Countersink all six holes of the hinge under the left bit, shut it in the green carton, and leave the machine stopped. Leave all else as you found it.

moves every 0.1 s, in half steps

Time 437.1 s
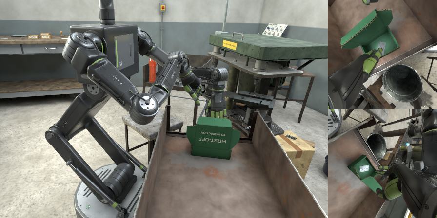C524 R542593477549574454522541589016t515525624i515569626m506543574r490540566l479539560e484577418 L567621511502585553502447585030t555396575i526357597m505347602r483355598l460377585e526578565

R496492475534512502500 L499428526480490499500
R496494475534512502500 L499432518474486498500
R494494475534512502500 L497434516472484499500
R495494473536514502500 L498436514470484499500
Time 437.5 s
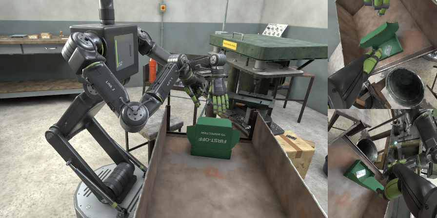C524 R541592473544585471529517594016t515525624i515569626m506543574r490540566l479539560e475582412 L567606516499593537493463593030t555396575i526357597m505347602r483355598l460377585e524576574

R495494473536514502500 L498442512472486499500
R496494475534512502500 L498450510478488498500
R496494475534512502500 L499462506484492499500
R495496473536512502500 L499472504488494500500
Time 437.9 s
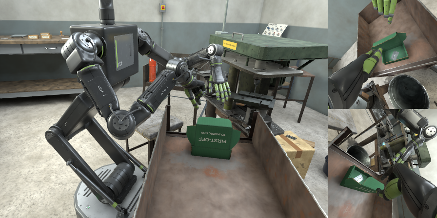C524 R541591468541591491538492592016t515525624i515569626m506543574r490540566l479539560e466587407 L567596517497598520484480597030t555396575i526357597m505347602r483355598l460377585e522575581

R495498473536512502500 L498486502
R495496473534512502500
R496498475534512502500
R496500475536514502500
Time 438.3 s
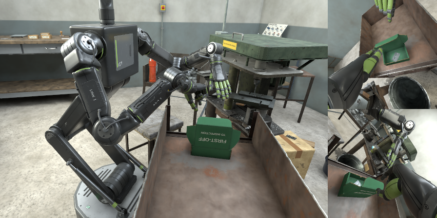C524 R540591463539591512546469583016t515525624i515569626m506543574r490540566l479539560e455592405 L567594518497598517483483597030t555396575i526357597m505347602r483355598l460377585e522575581

R496500475536514502500
R496500475534512502500
R496502475534512502500e459522511
R497506473534512504500
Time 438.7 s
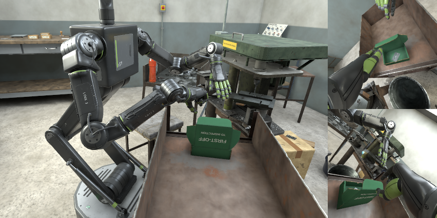C524 R540591459540586532554450567016t515525624i515569626m506543574r490540566l479539560e445596406 L567594518497598517483482597030t555396575i526357597m505347602r483355598l460377585e522575581

R498516455524504504500
R501526433510496504500
R505536426501492504500
R506540432497492504500
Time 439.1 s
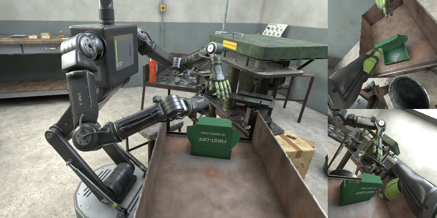C524 R540596447537583541556445562016t515525624i515569626m506543574r490540566l479539560e441596403 L567594518497598517483482597030t555396575i526357597m505347602r483355598l460377585e522575581

R503534448495494503500
R502522466496496501500
R501510484
R499502496500498500500
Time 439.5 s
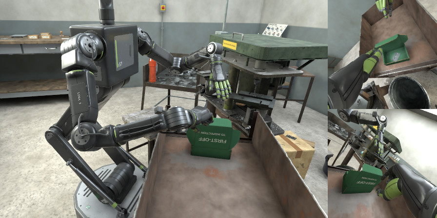C524 R541602438534585541554447565016t515525624i515569626m506543574r490540566l479539560e441595401 L567594517497598517483482597030t555396575i526357597m505347602r483355598l460377585e522575581

R498498500
hold
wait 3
L498498498
hold
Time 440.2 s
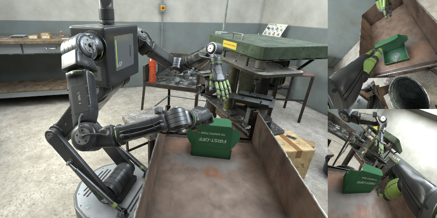C524 R541602438534585541554447565016t515525624i515569626m506543574r490540566l479539560e441595401 L567594517497598517483482597030t555396575i526357597m505347602r483355598l460377585e522575581

hold
hold
Rt504502501i500503500m500500501
Rt528515498i499523500m499501514r500499505l500500501
Rt547534485i503549491m497530546r498509534l500500514
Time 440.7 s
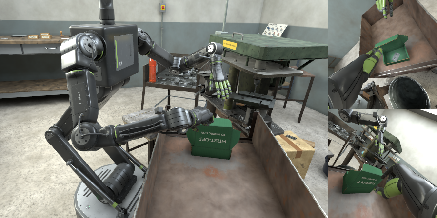C524 R541602438534585541554447565016t532532625i514583626m506543583r490540569l478539560e441595401 L567594517497598517483482597030t555396575i526357597m505347602r483355598l460377585e522575581

Rt547552468i506560479m495582544r493551554l493523540
Rt521559457i510547476m497601515r493595532l483565537
Rt494549461i509525482m501577486r495589502l479577513
Rt485529478i506510491l486558489
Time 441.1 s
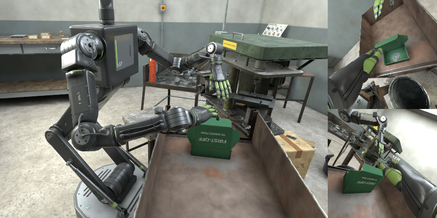C524 R541602438534585541554447565032t568592582i524638603m502640614r483624615l463595603e441595401 L567594517497598517483482597030t555396575i526357597m505347602r483355598l460377585e522575581

Rt489512491i503506494m502511491r500515489l497523487
Rt495503499m501506495r499509491l501508493
Rm500505495r499507493l501506494 B500501495
Ri500500499 B501502481
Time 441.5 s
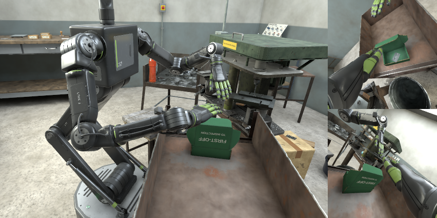C524 R540602437535585541555447565029t556604574i527644597m504653603r482644599l460621587e441595401 L568594516497598517484482597030t555396575i526357597m505347602r483355598l460377585e522575581

B502503463
L498498500 B503505450
Ri500499500 B503505447
Ri500499500 B503505456
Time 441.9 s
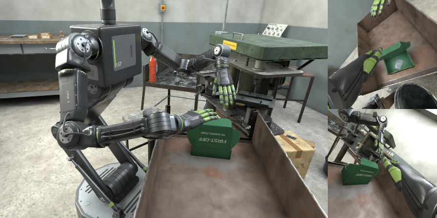C524 R533602426539585536562447557028t556604574i526640601m504653602r482644598l460623585e429594402 L570594500499598518496482598030t555396575i526357597m505347602r483355598l460377585e533575570

Ri501503496 B502503472
hold
hold
Ri500504495
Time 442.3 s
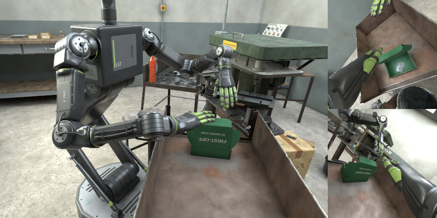C524 R530602422541585534565447554028t556604574i527640601m504653602r482644598l460623585e425595403 L570594494500598518501482598030t555396575i526357597m505347602r483355598l460377585e537575566

hold
hold
Ri500499500
R498506502i500503496e500510500 L498506500e500510498
R498522502e500524500 L498522500e500524500
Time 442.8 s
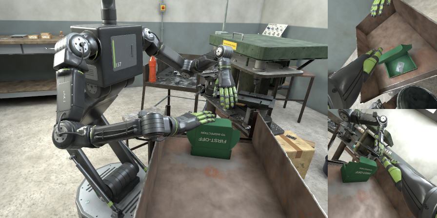C524 R530603422541585534565447554027t556604574i526639602m504653602r482644598l460623585e425595403 L570595494500598518501482598030t555396575i526357597m505347602r483355598l460377585e537576566

R498536500e500538500 L498534502e500536500
R498536500e502540500 L498534502e500538500
R498526500i501503496e502530500 L498526500e500530498
Ri500499500e502514498 L498512500e500514498
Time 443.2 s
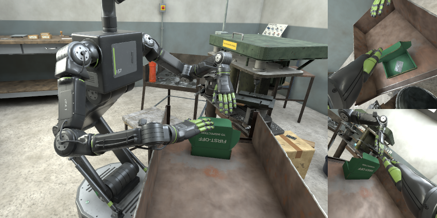C524 R530610422541585534565447554028t556604574i526641600m504653602r482644598l460623585e425603403 L570602494500598518501482598030t555396575i526357597m505347602r483355598l460377585e537584566

R498500500i501503496
hold
hold
Ri500503496
R500498502i500499500
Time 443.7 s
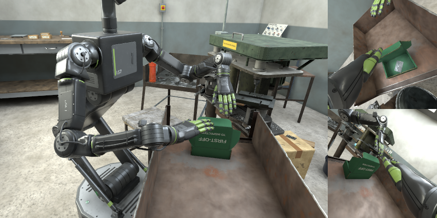C524 R530610422541585534565447554028t556604574i526641601m504653602r482644598l460623585e425603403 L570603494500598518501482598030t555396575i526357597m505347602r483355598l460377585e537584566

R499498506497496495500i500503496 L502498498499496504500
R500498510491494492500 L505498495498490510500
R500500514486490487500 L508498491497486516500
R501500518481486482500 L510498490496482522500
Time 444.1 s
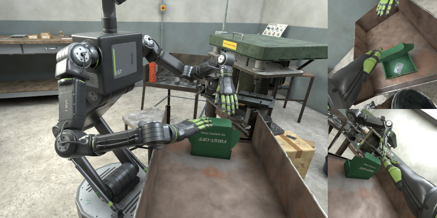C524 R530611424545584530558447562028t556604574i526641600m504653602r482644598l460623585e425603404 L571603493490598516495483598030t555396575i526357597m505347602r483355598l460377585e538584564

R500500522479484482500i500499500 L512496488496478524500
R502500525477482480500i500502497 L512498488498478526500
R501500527477482480500 L514498488497476528500
R499502526477482480500i501505494 L515498486495476528500
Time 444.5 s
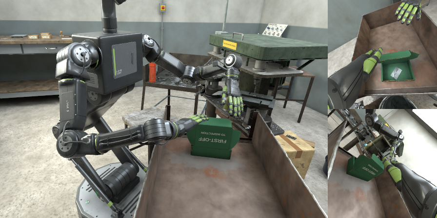C524 R531611429554581522541452577028t556604574i526640601m504653602r482644598l460623585e426604405 L574603490467594510481483597030t555396575i526357597m505347602r483355598l460377585e539583558

R500502524477482480500 L512500488496476526500
R500502524477482480500 L512500488496476526500
R500500522477482478500i500499500 L512500488496476526500
R500502522477482478500 L512500488496476526500
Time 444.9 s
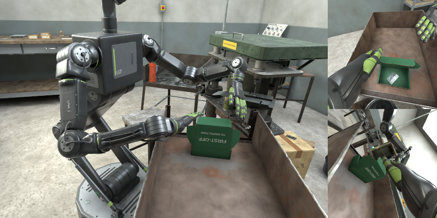C524 R532612434564575516523461589028t556604574i526640602m504653602r482644598l460623585e426605406 L576603487448585500468481593030t555396575i526357597m505347602r483355598l460377585e540583554

R502502525477482480500 L512500488496476526500
R502502525477482480500i500505494 L512500488498476526500
R500500522475482479500 L512500488498476526500
R500502522475482479500 L512500488496476526500
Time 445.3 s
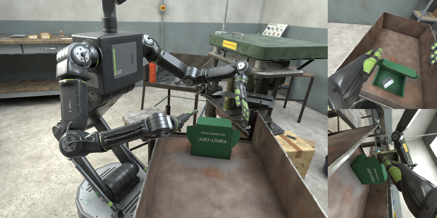C524 R533612438573567512506477597028t556604574i526640601m504653602r482644598l460623585e427605407 L578603483433573488456475586030t555396575i526357597m505347602r483355598l460377585e541583550

R502502523477482480500 L510502490496476526500
R502502525479482480500i500499500 L510502490496476526500
R500500522477482478500i501503496 L508504489495476528500
R500502522475482477500 L506504489495476528500
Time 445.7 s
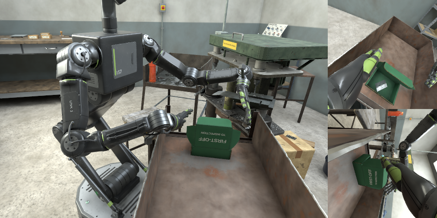C524 R534613443581557511490494599028t556604574i526640602m504653602r482644598l460623585e428605407 L580603480423557473448467579030t555396575i526357597m505347602r483355598l460377585e540583548

R500502522477482480500 L506506491498476526500
R502502523477482480500 L504510489498478524500
R502502523477482480500i500499500 L500526478497486516500
R500502522477482480500i500503497 L496540467499494506500
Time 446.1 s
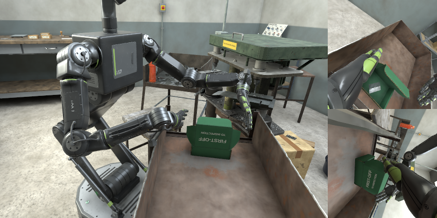C524 R535613449588546514477515596028t556604574i526639602m504653602r482644598l460623585e429605407 L581607476419545461443460572030t555396575i526357597m505347602r483355598l460377585e539585546

R501502520477482480500 L493540468
R501502520477484480500 L492530478
R502502523477482480500i500500499 L493516491
R502502521477482480500i500500499
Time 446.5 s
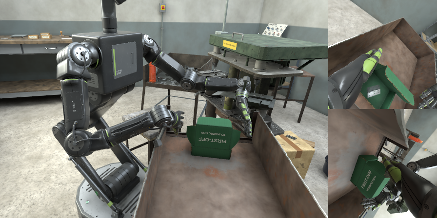C524 R536614453592535518469535588028t556604574i526641600m504653602r482644598l460623585e431605407 L580613472419545461443460572030t555396575i526357597m505347602r483355598l460377585e538587543

R501502518479484480500i500500499
R501500516483486483500i500503496
R500500512488490488500
R501500508491494492500
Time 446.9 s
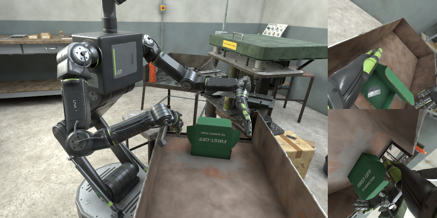C524 R537614457593527523466549580028t556604574i526640601m504653602r482644598l460623585e432605407 L580613472420545461443460572030t555396575i526357597m505347602r483355598l460377585e538587543

R499500504494496497500 L498498500
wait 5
L498496500
hold
hold
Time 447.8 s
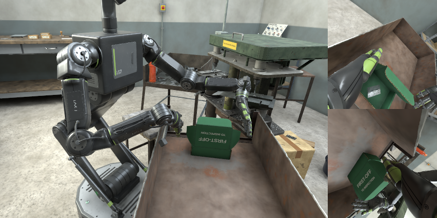C524 R537614457593527523465551579028t556604574i526640601m504653602r482644598l460623585e432605407 L580613472420545461443460572030t555396575i526357597m505347602r483355598l460377585e538587543

hold
R511498498 L482496501
R523500496 L469496503
R525500498 L470496507500500502500
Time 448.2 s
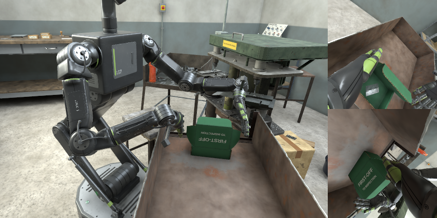C524 R540614456593527523465550579028t556604574i526641601m504653602r482644598l460623585e434604408 L576613473420545461443460572030t555396575i526357597m505347602r483355598l460377585e536590545

R520500501 L480494509499502506500
R516500501 L484496509499504506500
R514500502 L486496510499504506500
R514500502i500499500 L488496510501504506500
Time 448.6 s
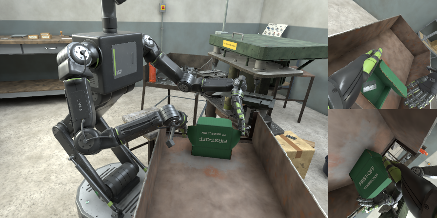C524 R544615457593527524465550579029t556604574i526641600m504653602r482644598l460623585e438604409 L573612475417541463446458573030t555396575i526357597m505347602r482354596l460377585e535591547

R516498503i501503496 L488496510501504508500
R516498503i501500500 L486498510501504508500
R516498501i501505494 L484498509501506508500r500502502
R516498499i501504495 L480498509500508510500
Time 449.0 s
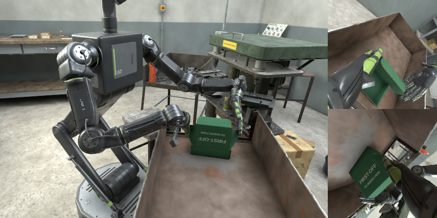C524 R547615457593528524465550579030t556604574i527642599m503656599r482644598l460623585e441604410 L571611477414537465451455575031t555396575i526357597m506345600r482353595l460377585e535591547

R519498497i501503495m501498503 L478498508502508513500m498502502r500503504
R521498498i500502496 L478500508502506513500m498502503r500504504
R521498498i500502496m502496505 L481502507502508513500m497503503r500504505
R519500497i500501496e514502513 L481502507502508514500m497503503
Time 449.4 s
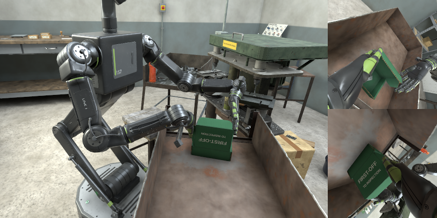C524 R551615457593528524464550579031t556604574i527644597m503655600r482644598l460623585e445603411 L568611479410531470458452577030t555396575i527357597m505346601r482356598l460377585e535591548

R519498497m503496504 L483498505502506513500m498503503r500502503
R511498498i500499498m503495505
Ri500498500m503496505 Lm498503504
Ri500500499m502496505 Lr500500499
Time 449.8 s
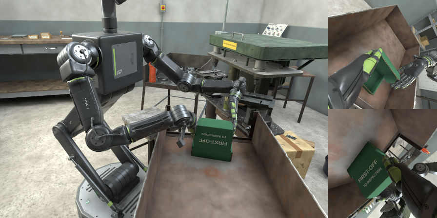C524 R553615457593528524465550579029t556604574i527643594m504653602r482644598l460623585e447603412 L567611480408527471461450577031t555396575i527356596m505346601r482357600l460377585e534591547

Ri500500499 Lr500498498
R500498498i500499502 Li499501502m498503504r500498497
Ri500499503
Ri500499504m502498502 Lr500498498
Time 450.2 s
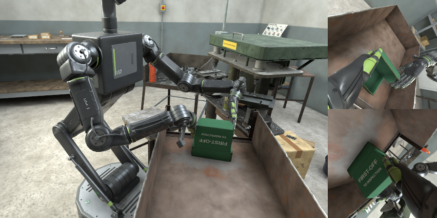C524 R553615457593528524465550579029t556604574i527643595m504652603r482644598l460623585e447603412 L567611480408527471461450577030t555396575i527356597m504346602r483357601l460377585e534591547

Li499502502m498502502r500498497
Li499503503m498502502
Ri499499502 Li499502502
R496498499m502499501 Li499500500
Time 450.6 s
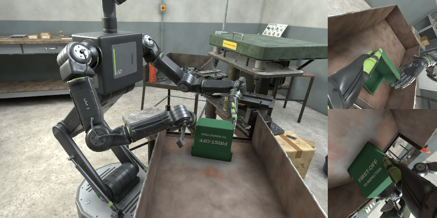C524 R553615457593528524465550579029t556604574i527644596m505652603r482644598l460623585e447603412 L567611480408527471461450577030t555396575i527357597m504347602r483358601l460377585e535591547

R484498501 L498500498500500500500i499500500m499502502
R469498505m501500501 L503500496501500496500
R461498505m501500500 L509502495501498494500
R456498507 L513500496501496492500
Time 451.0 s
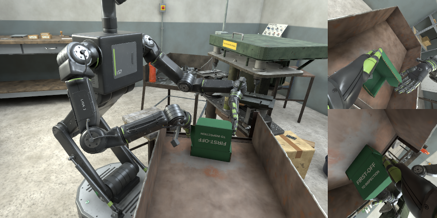C524 R547615458593527523465551579029t556604574i526643598m506652604r482644598l460623585e442604411 L568612479410530470458451577029t555396575i526357597m503348603r483358601l460377585e535591547

R455496504i500501499m500495505 L515500495499496492500m500501501
R458490499m499502497 L517500495500494490500
R471476479 L517502495500494490500m501500499
R485462459m499506493 L519502495500494488500i500500499m501499498
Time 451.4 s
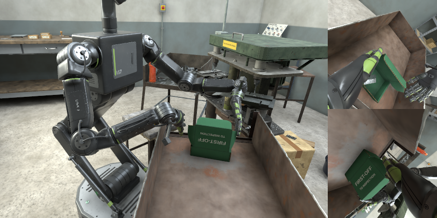C524 R540611455593527523465551579028t556604574i526644597m505649607r482644598l460623585e435604408 L572613478413536466452455575029t555396575i526357597m504349604r483358601l460377585e535590547

R494446442 L517500493500494490500m501498498
R495440434 L517500493500494490500
R495440436 L515500495500494490500
R495448444 L511500496499496492500
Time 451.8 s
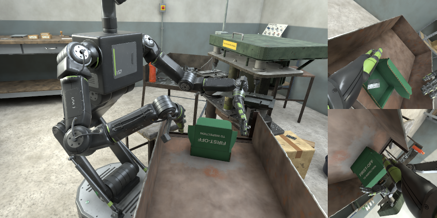C524 R539599442593527524465550579028t556604574i526644597m505650606r482644598l460623585e435598400 L577613476418543462445459573030t555396575i526357596m504347602r483358601l460377585e536590546

R497460457 L507500497499496494500
R497472471 L507500497
R498486486 L502500500500498498500
R499494496
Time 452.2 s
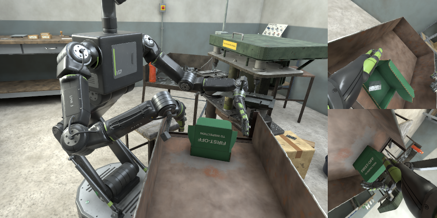C524 R539595437593527524465550579028t556604574i526644597m505650606r482644598l460623585e435594396 L578614476419544461443460572030t555396575i526357596m504347602r483358601l460377585e536590546

R498498500
hold
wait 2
R498500500502502502500
R498502500503506505500
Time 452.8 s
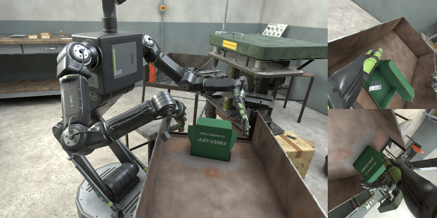C524 R538595436593528523465550579028t556604574i526644597m505650606r482644598l460623585e435594396 L578614476420544461443460572030t555396575i526357596m504347602r483358601l460377585e536590547

R498504500503508507500
R496506499505510509500
R496508497506512513500
R496510497507516516500
